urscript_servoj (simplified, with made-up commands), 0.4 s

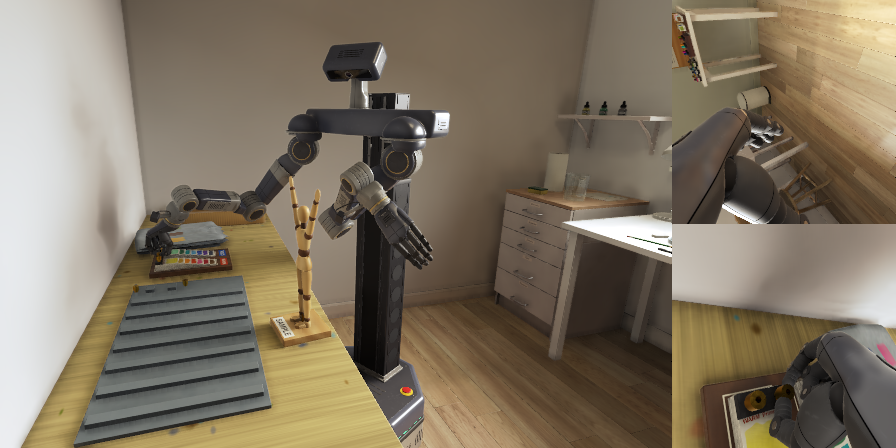R joints 51 45 -59 78 3 -92 72, 539 -424 50, 0 0 -100, 38 -93 0, 2, tips 16 35 106, 18 60 108, 7 45 63, -10 43 56, -22 42 51. L joints -69 45 81 135 -95 -94 -35, 199 342 185, -70 29 -65, -58 -76 29, 96, tips 15 12 123, 21 -106 124, 4 -106 125, -13 -107 122, -28 -104 102. Torso joints 516. Base. Camera 1057 882 533, -70 -66 -27, -69 72 1
right: servoj([0.8846, 0.7900, -1.0318, 1.3697, 0.0473, -1.6102, 1.2547])
right: rq_move(249)
right: set_thumb([0.016, 0.035, 0.106])
right: set_index([0.018, 0.060, 0.108])
right: set_middle([0.007, 0.045, 0.063])
right: set_ring([-0.010, 0.043, 0.056])
right: set_little([-0.022, 0.042, 0.051])
left: servoj([-1.2055, 0.7885, 1.4131, 2.3560, -1.6596, -1.6339, -0.6114])
left: rq_move(0)
left: set_thumb([0.015, 0.012, 0.123])
left: set_index([0.021, -0.106, 0.124])
left: set_middle([0.004, -0.106, 0.125])
left: set_ring([-0.013, -0.107, 0.122])
left: set_little([-0.028, -0.104, 0.102])
set_torso([0.516])
set_base([0.000, 0.000, 0.0000])

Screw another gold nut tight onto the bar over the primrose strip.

right: servoj([0.8112, 0.8113, -0.9854, 1.3081, 0.0169, -1.6962, 1.3851])
right: rq_move(255)
right: set_thumb([0.022, 0.058, 0.091])
right: set_index([0.023, 0.040, 0.093])
left: servoj([-1.2062, 0.7883, 1.4135, 2.3573, -1.6598, -1.6341, -0.6124])
set_base([0.000, 0.000, -0.0004])
